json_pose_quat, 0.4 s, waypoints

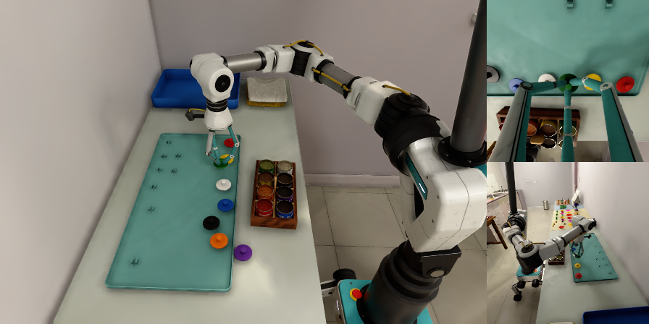R 580 -281 65, 0 0 -100, -50 -86 0, 8, tips 0 -9 198, 10 5 199, -10 6 199. Base. Camera 482 488 753, 2 -74 -67, -100 -3 0
{"arm": {"position": [0.580, -0.281, 0.065], "rotation": [0.001, -0.965, 0.262, -0.001], "gripper": 0.008, "thumb": [0.000, -0.009, 0.198], "index": [0.010, 0.005, 0.199], "middle": [-0.010, 0.006, 0.199]}, "base": [0.000, 0.000, 0.000]}

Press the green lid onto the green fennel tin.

{"arm": {"position": [0.481, -0.280, 0.113], "rotation": [0.001, -0.965, 0.262, 0.000], "gripper": 0.023, "thumb": [0.000, 0.011, 0.190], "index": [-0.019, -0.011, 0.185], "middle": [0.019, -0.010, 0.185]}}
